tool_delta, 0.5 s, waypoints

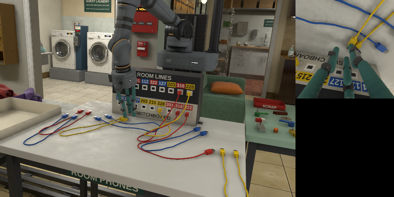R -63 361 1083, 14 97 19, -84 22 -50, 29. Base. Camera 396, 1 26 97, 100 -5 0

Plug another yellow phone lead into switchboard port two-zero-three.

R502500506 B500500500
